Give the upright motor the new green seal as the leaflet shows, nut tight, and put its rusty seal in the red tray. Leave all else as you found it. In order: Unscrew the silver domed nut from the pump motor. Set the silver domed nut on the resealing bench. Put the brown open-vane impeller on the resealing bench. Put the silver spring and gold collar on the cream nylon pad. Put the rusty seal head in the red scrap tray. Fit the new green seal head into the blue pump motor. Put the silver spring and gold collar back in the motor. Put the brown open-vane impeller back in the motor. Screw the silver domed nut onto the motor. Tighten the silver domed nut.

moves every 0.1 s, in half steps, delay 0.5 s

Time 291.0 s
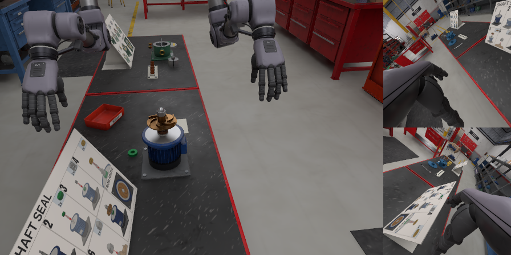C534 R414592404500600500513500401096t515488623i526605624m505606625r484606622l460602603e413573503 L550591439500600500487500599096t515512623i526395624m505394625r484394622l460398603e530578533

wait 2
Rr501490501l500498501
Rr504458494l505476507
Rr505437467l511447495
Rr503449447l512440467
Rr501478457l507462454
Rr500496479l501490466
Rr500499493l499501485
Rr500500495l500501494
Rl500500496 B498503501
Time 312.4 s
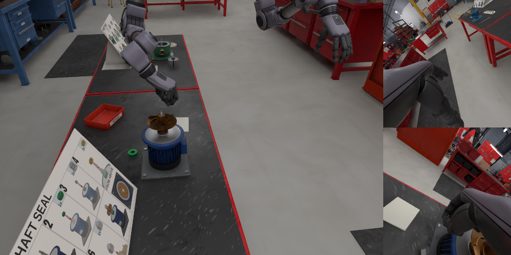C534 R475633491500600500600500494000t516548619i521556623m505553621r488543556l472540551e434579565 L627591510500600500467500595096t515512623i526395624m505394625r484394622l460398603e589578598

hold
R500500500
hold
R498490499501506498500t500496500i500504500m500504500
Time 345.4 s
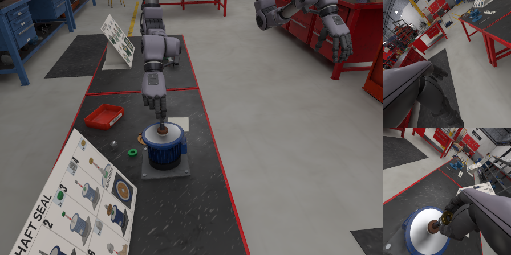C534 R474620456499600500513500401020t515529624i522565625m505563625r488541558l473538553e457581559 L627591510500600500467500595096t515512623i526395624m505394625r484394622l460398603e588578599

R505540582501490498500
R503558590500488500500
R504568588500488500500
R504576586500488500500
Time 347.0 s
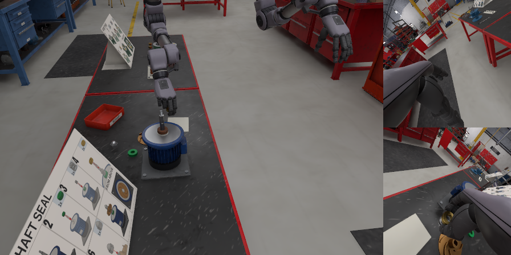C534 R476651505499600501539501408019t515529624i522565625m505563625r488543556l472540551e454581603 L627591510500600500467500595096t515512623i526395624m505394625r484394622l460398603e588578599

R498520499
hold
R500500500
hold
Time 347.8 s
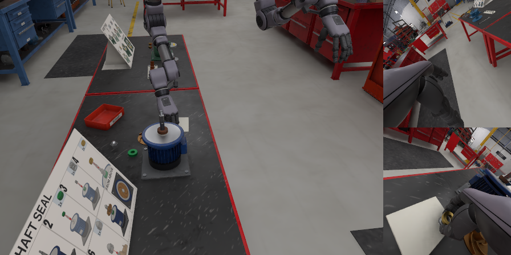C534 R476673513500600500546500411019t515529624i522564625m505563625r488543556l472540551e454582601 L627591510500600500467500595096t515512623i526395624m505394625r484394622l460398603e588578599

R500500500
Rt500501500i500501500m500501500
Rt500500499i500502500m500501500
Rt500496500i501505500m500506500
R500498500t500491500i501508500m500511500r500498505l500499504
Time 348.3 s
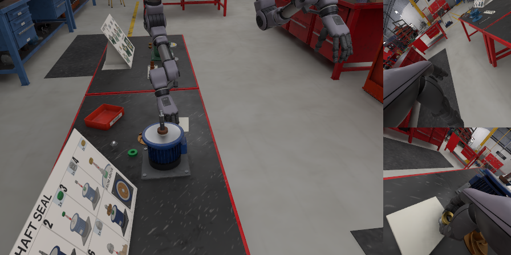C534 R476673513500600500546500411021t514528624i522565625m505563625r488543556l472540551e454582601 L627591510500600500467500595096t515512623i526395624m505394625r484394622l460398603e588578599

R500484500t500489500i501510500m500512500r500499505
R500468500500502500500t500490500i501510500m500510500r500500506l500499505
R500454500r500499505l500499504
R501442496500502500500i500503500r500499505l500499504
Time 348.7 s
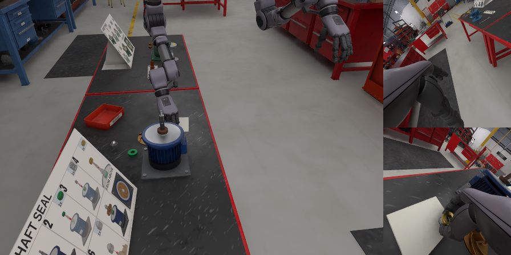C534 R476673513500600500547500412024t515527624i522567626m505565625r488543556l472540551e454582601 L627591510500600500467500595096t515512623i526395624m505394625r484394622l460398603e588578599

R500428485500506500500r500499503
R499416473500510500500
R498408458500512500500
R497410448500512500500t501500500r500500501
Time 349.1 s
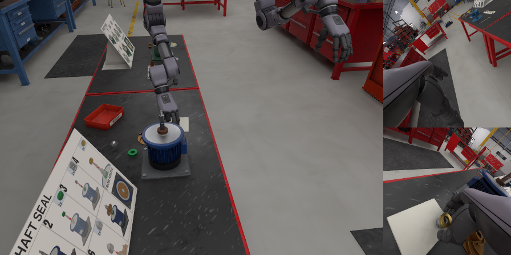C534 R476669513500600500546500411048t514515624i523579626m505579625r488542562l473539556e454582603 L627591510500600500467500595096t515512623i526395624m505394625r484394622l460398603e588578599

R498410435500512500500
R497414431500512500500
R496416427500512500500
R496422427500512500500
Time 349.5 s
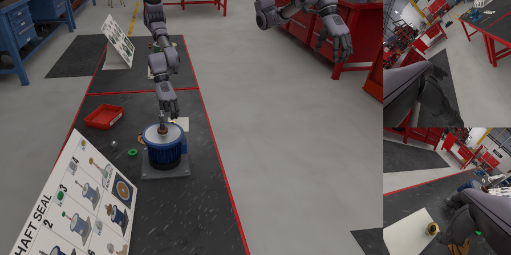C534 R476655510500600500542500409052t514513624i524580626m505580625r489540565l473538559e453581607 L627591510500600500467500595096t515512623i526395624m505394625r484394622l460398603e588578599

R495426422500512500500
R496430418501512502500
R496432414501512502500
R496436412500512500500
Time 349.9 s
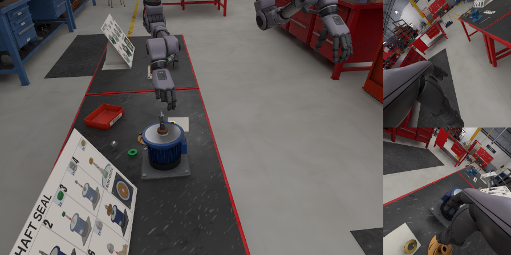C534 R476634496500600500533500406052t515513624i524580626m505580625r489540566l473538559e453582600 L627591510500600500467500595096t515512623i526395624m505394625r484394622l460398603e588578599

R496448412498512499500
R496464418500510500500
R498484429500508500500
R498504446499508502500
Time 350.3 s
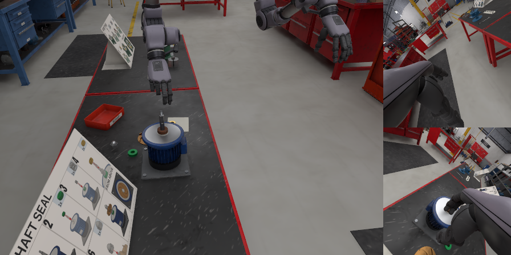C534 R475619480499600501525501403052t515513624i524580626m505580625r489540566l473538559e454584583 L627591510500600500467500595096t515512623i526395624m505394625r484394622l460398603e588578599

R498532468499506502500
R498550483498504499500
R500562494498502499500
R500566500
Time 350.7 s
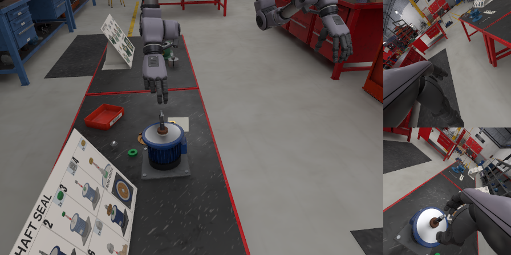C534 R474610464500600501518501402052t515513624i524580626m505580625r489540566l473538559e455582564 L627591510500600500467500595096t515512623i526395624m505394625r484394622l460398603e588578599

R500566500
R499566502
R499560502
R499554502
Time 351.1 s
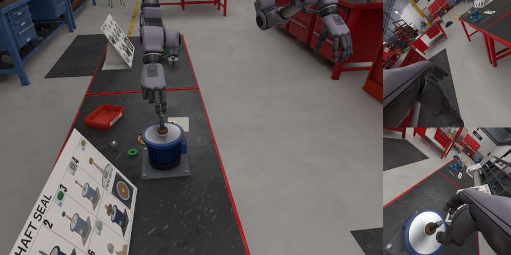C534 R474617456500600501513501401052t515513624i524580626m505580625r489540566l473538559e457581558 L627591510500600500467500595096t515512623i526395624m505394625r484394622l460398603e588578599

R500538500
R500526500
R500514500
hold
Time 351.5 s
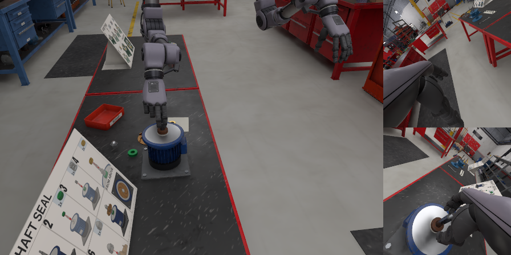C534 R474630456500600501513501401052t515513624i524580626m505580625r489540566l473538559e457581559 L627591510500600500467500595096t515512623i526395624m505394625r484394622l460398603e588578599

R500502500
hold
hold
hold
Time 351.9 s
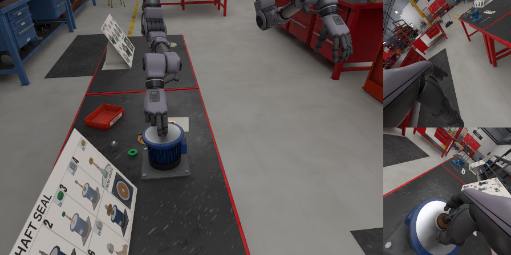C534 R474638456500600501513501401052t515513624i524580626m505580625r489540566l473538559e458581559 L627591510500600500467500595096t515512623i526395624m505394625r484394622l460398603e588578599

Rt500504500i500496500m500497500
Rt500507500i499493500m500493500
Rt500510500i499490500m500490500
Rt500511500m500489500
Rt500505500i499494500m500495500
Rt500498500i500498499m500499499
Rt501509498i499493498m500494498r500500498l500500499
